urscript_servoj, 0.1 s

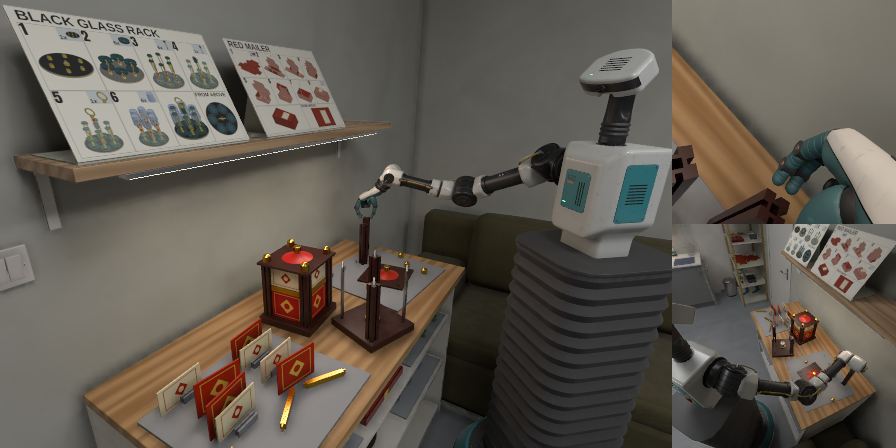R joints 35 51 57 40 -64 2, 489 -684 202, 0 0 -100, 89 -46 0, 34, tips 15 24 124, 24 73 125, 6 73 125, -10 40 65, -22 39 59. Torso joints 443. Base. Camera 894 888 724, -16 -93 -33, -99 17 0
servoj([0.6033, 0.8968, 0.9946, 0.6952, -1.1161, 0.0292])
rq_move(165)
set_thumb([0.015, 0.024, 0.124])
set_index([0.024, 0.073, 0.125])
set_middle([0.006, 0.073, 0.125])
set_ring([-0.010, 0.040, 0.065])
set_little([-0.022, 0.039, 0.059])
set_torso([0.443])
set_base([0.000, 0.000, 0.0000])

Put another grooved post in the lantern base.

servoj([0.5941, 0.8777, 0.9600, 0.6895, -1.0732, 0.0155])
rq_move(182)
set_thumb([0.016, 0.030, 0.122])
set_index([0.023, 0.070, 0.125])
set_middle([0.006, 0.070, 0.124])
set_little([-0.021, 0.039, 0.058])
set_base([0.000, 0.000, -0.0001])
